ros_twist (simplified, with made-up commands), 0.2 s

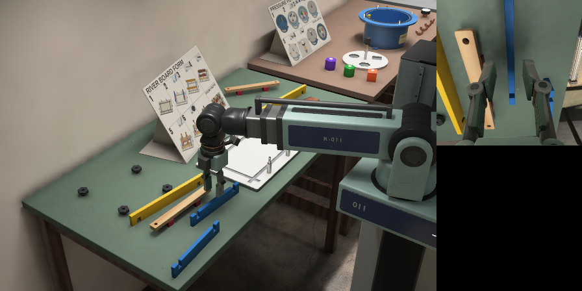R 201 -481 76, 0 0 -100, 7 100 0, 33. Base. Camera 1165 263 994, -67 -51 -54, -59 80 -1

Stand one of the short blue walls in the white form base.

twist: {linear: {x: -0.010, y: 0.007, z: -0.110}, angular: {x: 0.00, y: 0.00, z: 0.00}}
gripper: {position: 0.033}
cmd_vel: {linear: {x: 0.000, y: 0.000}, angular: {z: 0.00}}
